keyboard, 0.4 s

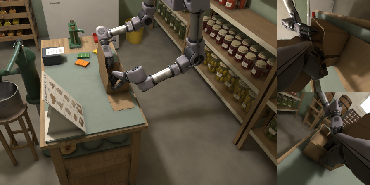R -137 869 1237, 5 98 -17, 34 -18 -92, 16, tips 15 34 125, 22 64 126, 5 64 125, -11 40 66, -27 38 59. L -112 868 1025, -66 71 -23, 31 -1 -95, 0, tips 16 -36 109, 21 -49 109, 5 -45 62, -12 -43 56, -28 -40 51. Base. Camera 1726, 4 66 75, 100 -6 0

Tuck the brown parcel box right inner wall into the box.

R> x16 thumb 5 33 -18 index -2 -21 -8 middle 0 -19 -8 ring 0 0 -3 little 0 0 -3
